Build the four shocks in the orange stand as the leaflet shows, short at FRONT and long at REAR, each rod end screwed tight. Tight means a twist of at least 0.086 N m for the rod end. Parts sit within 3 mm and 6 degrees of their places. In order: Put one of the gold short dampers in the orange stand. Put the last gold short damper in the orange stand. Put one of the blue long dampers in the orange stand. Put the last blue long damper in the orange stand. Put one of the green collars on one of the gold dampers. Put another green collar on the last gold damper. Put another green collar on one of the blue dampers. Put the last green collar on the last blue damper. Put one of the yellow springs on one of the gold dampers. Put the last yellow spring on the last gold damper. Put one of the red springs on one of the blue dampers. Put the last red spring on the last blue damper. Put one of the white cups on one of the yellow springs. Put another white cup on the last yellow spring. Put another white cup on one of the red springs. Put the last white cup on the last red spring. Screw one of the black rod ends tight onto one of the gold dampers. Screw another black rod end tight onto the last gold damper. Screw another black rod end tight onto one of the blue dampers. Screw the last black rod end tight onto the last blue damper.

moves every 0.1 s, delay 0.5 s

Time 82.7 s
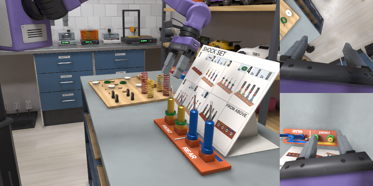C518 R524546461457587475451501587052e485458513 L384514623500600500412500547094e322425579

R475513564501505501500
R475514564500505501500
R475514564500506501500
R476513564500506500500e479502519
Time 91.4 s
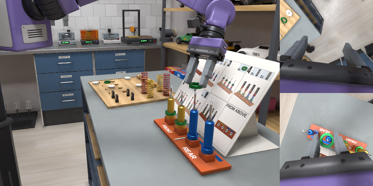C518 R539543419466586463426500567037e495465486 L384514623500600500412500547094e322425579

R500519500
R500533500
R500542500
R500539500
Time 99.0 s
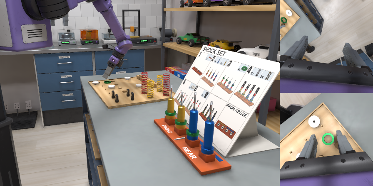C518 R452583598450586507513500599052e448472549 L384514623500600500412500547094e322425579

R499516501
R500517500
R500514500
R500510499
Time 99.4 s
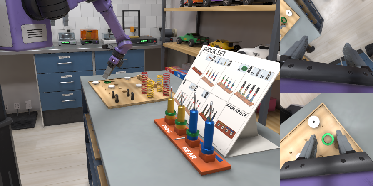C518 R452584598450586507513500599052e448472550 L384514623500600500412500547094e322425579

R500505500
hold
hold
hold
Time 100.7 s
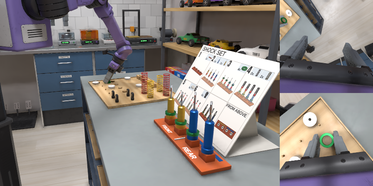C518 R451590599450586507513500599037e449478550 L384514623500600500412500547094e322425579

R500449499
R502439497500501500500e489452490
R506438491499503500500
R517450478499509500500
R528465465499515501500
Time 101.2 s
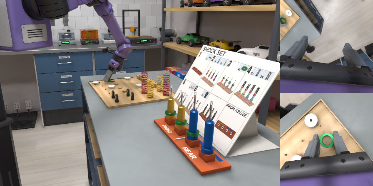C518 R452585599450587507514500599037e448473550 L384514623500600500412500547094e322425579

R538479455500519501500e515466475
R543487450500521501500e518473475
R544491449500522500500e519477475
R543493449499522500500e521481474
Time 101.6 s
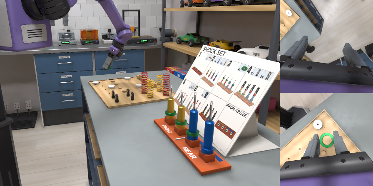C518 R454565596451587509518500598037e445456545 L384514623500600500412500547094e322425579

R542493449499523500500e521483474
R542493448499523500500e521485474
R542492447500523500500e520486473
R542492447500523500500e519488472
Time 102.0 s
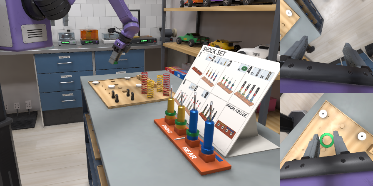C518 R468559580454586521541499591037e451446536 L384514623500600500412500547094e322425579

R541492446500523500500e518490472
R541492446499523500500
R539492445499524500500
R539492445499524500500
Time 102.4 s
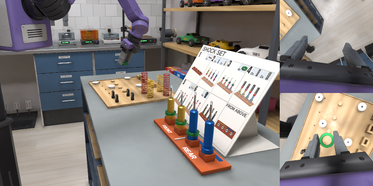C518 R482556562462586532564500577037e459440527 L384514623500600500412500547094e322424579

R538492444500525500500e514495473
R538492443500525500500
R537492442500525500500
R536492442499525500500
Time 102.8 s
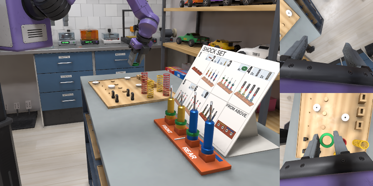C518 R497553544472586542583500556037e465436517 L384514623500600500412500547094e322425579

R534491440499525500500e510499475
R533491440499526499500e509500477
R532491439500526499500e509501477
R531491438500527499500
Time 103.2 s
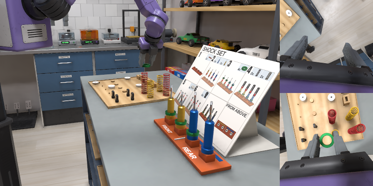C518 R510550524485586549596500529037e470435506 L384514623500600500412500547094e322425579

R530491437500527500500
R529491436499527500500
R527491435499528500500e508504479
R526491435499528500500e507505480
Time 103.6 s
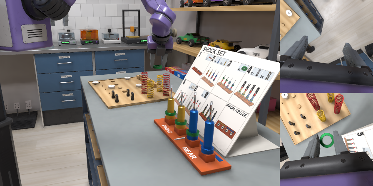C518 R522547503501586550600500498037e474434498 L384514623500600500412500547094e322425579

R524490434500528500500e507506481
R522490434500528499500
R520490432500529499500
R518490431499529500500
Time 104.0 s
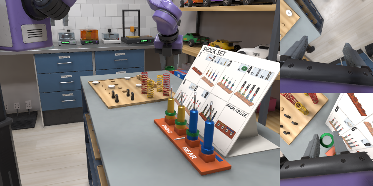C518 R532544481517586547594500466037e476435489 L384514623500600500412500547094e322425579

R516490431499530500500e510512487
R514490431499530500500e512515492
R512490430499530499500e512516490
R511490430499530500500e510515485
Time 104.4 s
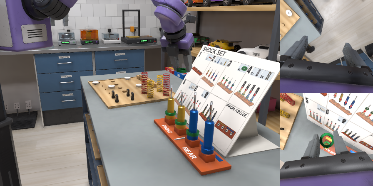C518 R540541458532586539577501437037e479437481 L384514623500600500412500547094e322425579

R509489429500530500500e508514481
R508491430500530500500e508516480
R506501437499527499500e509519480
R506514448499522499500
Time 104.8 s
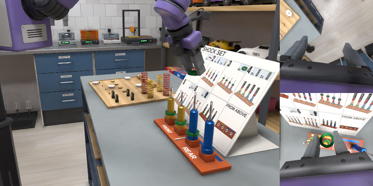C518 R545538434543587526551501414037e482442477 L384514623500600500412500547094e322425579

R504524467499514499500
R502526484
R501519496499503500500
hold
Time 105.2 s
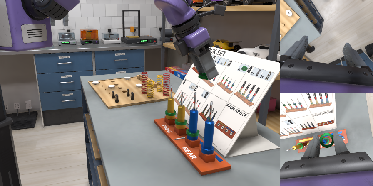C518 R548535410549587510518501402037e485447470 L384514623500600500412500547094e322425579

hold
hold
R500500500
R500502500
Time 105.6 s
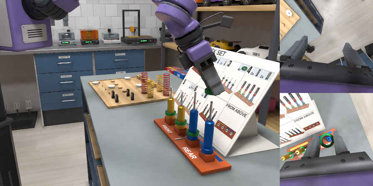C518 R549543401550586503506500400037e488453465 L384514623500600500412500547094e322425579

R500510500
R500520500
R500533500e506518492
R500541500e509526493
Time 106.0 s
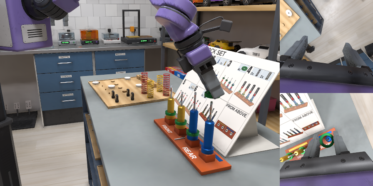C518 R549543402550587502505500400037e488454465 L384514623500600500412500547094e322425579

R499538500e509525495
R499529500
R499520500
R499517500
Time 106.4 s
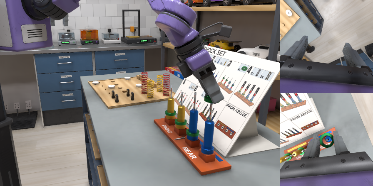C518 R549549402550587503505500400037e489457463 L384514623500600500412500547094e322425579

R499522500
R500530500
R500538500
R500540500
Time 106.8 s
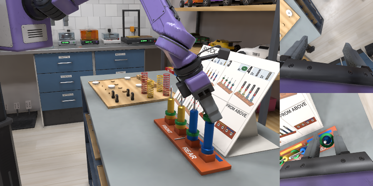C518 R549561402550587503505500400037e491464461 L385514623500600500412500547094e322425579

R499533500
R499522501
R500510501
hold
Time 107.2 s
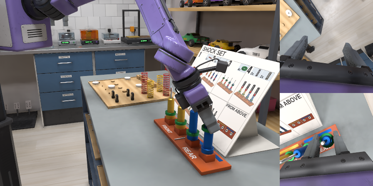C518 R549570402550587503505500400037e492469458 L384514623500600500412500547094e322425579

R500500500
hold
hold
R500500500500500500515
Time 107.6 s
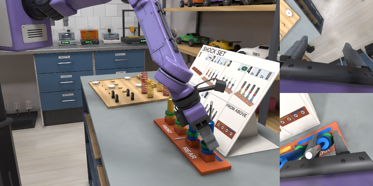C518 R549580402550587502505500400037e491475454 L384514623500600500412500547094e322425579

hold
hold
hold
hold
hold
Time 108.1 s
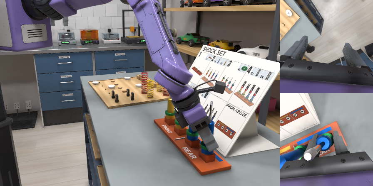C518 R549580402550587502505500400040e491475454 L384514623500600500412500547094e322425579

R500490500
R500478500
R500460500
R499447500
R499437500
R499434500
R500433502
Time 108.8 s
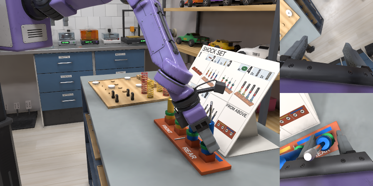C518 R549578402550587502505500400052e491473455 L384514623500600500412500547094e322425579

R499436507501498501500
R497451524500495503500e493472529
R495470543500491505500e494476536
R493491559499489507500
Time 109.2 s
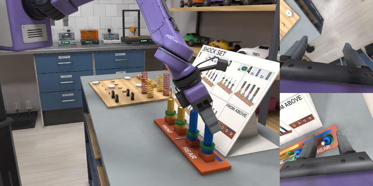C518 R549560402550587502505500400052e491462462 L384514623500600500412500547094e322425579

R492503566499488508500
R490511568499487508500
R489512567499487508500e493491540
R488513567499487508500e491493541
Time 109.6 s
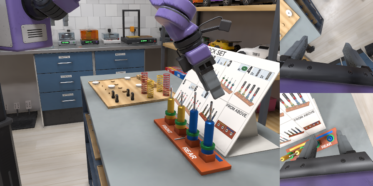C518 R548540406549587504508500400052e488451472 L384514623500600500412500547094e322425579

R487512567498487508493e490495542
R486512568498487508500e488496542
R485512567498487508500e486497542
R484512566498487508500
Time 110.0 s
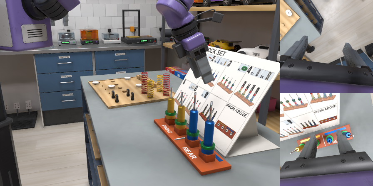C518 R545540428540591508522499402052e485446486 L384514623500600500412500547094e322425579

R483512565497487508500
R482511565497488507500
R481511565497488507500e477502540
R480510564497488506500e476504539
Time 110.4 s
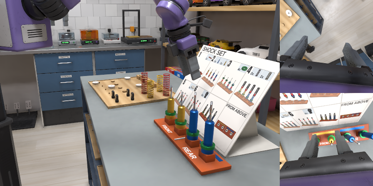C518 R541544451531595511536499407045e481444501 L384514623500600500412500547094e322424579

R479510563496488506500
R478510563496488506500
R478510562496488506500
R477510562496488506500e470508532
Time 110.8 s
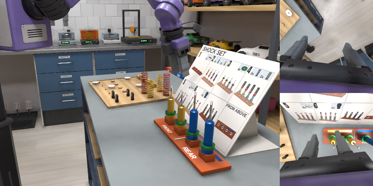C518 R535549473521597511550500413045e474444514 L384514623500600500412500547094e322425579

R477510561496489506500e469511531
R476510562496489506500
R476511561495489505500
R477515557496489504500
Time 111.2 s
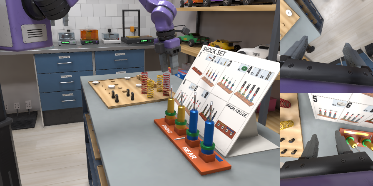C518 R528552495512599509562499421045e465445527 L384514623500600500412500547094e322425579

R479521550496490504500
R485526534e491519515
R492526519499496502500
R497519507
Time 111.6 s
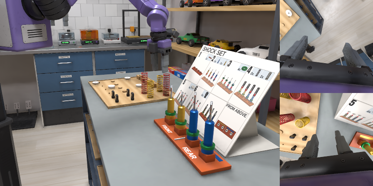C518 R520556517505600505572500430045e454449537 L384514623500600500412500547094e322425579

hold
hold
hold
hold
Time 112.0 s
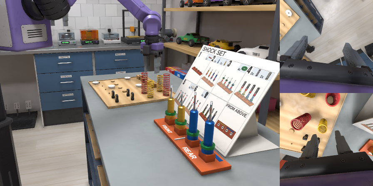C518 R513563533500600500579500438045e449455543 L384514623500600500412500547094e322425579

R500507500
R501516500
R501526500
R500531500
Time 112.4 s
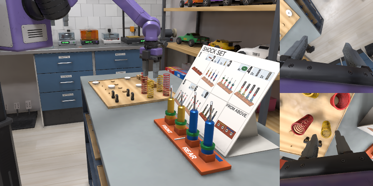C518 R513567534500600500579500439045e450457543 L384514623500600500412500547094e322425579

R500527499
R499520499e505514503
R500510500
hold
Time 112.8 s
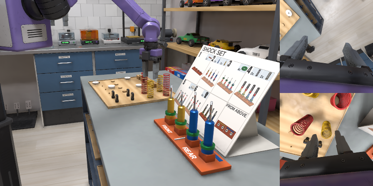C518 R513570534500600500579500439045e452459544 L384514623500600500412500547094e322425579

hold
hold
R500500499500500500460
R500500499500500500460
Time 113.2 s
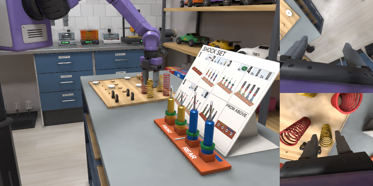C518 R513579533500600500579501439045e455464544 L384514623500600500412500547094e322425579

R500500500500500500463
hold
hold
hold
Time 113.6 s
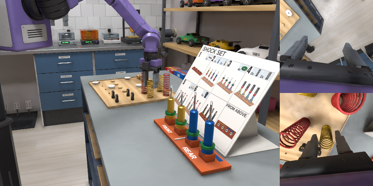C518 R513579534500600500579500439037e455464545 L384514623500600500412500547094e322425579

R500491500
R500481499
R501466496
R501457491500501500500
R504454476e491472491
R507457460
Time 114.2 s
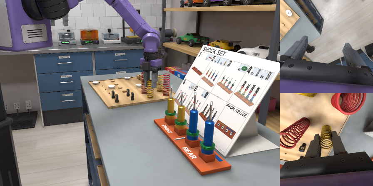C518 R513579534500600500579500439031e455464544 L384514623500600500412500547094e322425579

R510463447499502500500
R512467441
R513469438499502501500e517483479
R512470437500502501500e519485478
